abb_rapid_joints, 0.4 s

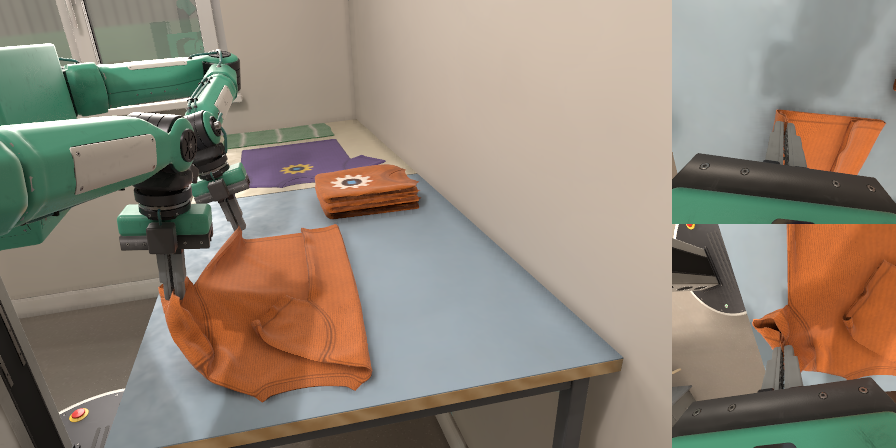R joints 105 72 -112 142 -86 83 -17, 337 -288 102, -12 2 -99, 99 -9 -12, 3. L joints 89 26 -104 128 68 -81 9, 428 46 48, 22 -2 -97, 97 -10 22, 3. Torso joints 535. Base. Camera 461 -898 428, 17 90 -40, 97 -22 -9
T_ROB_R: MoveAbsJ [104.8,72.0,-111.6,141.5,-86.3,83.4,-16.5], vmax, fine, tool0;
T_ROB_R: g_MoveTo 2.9;
T_ROB_L: MoveAbsJ [89.4,26.1,-104.2,127.6,67.6,-81.1,9.1], vmax, fine, tool0;
T_ROB_L: g_MoveTo 3.0;
Set_torso [535.1];
Set_base [0.0,0.0,0.0];

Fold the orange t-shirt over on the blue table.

T_ROB_R: MoveAbsJ [105.6,71.9,-110.6,140.3,-83.8,84.5,-17.7], vmax, fine, tool0;
T_ROB_R: g_MoveTo 0.0;
T_ROB_L: MoveAbsJ [89.5,26.5,-103.5,126.6,69.6,-80.7,8.1], vmax, fine, tool0;
T_ROB_L: g_MoveTo 0.0;
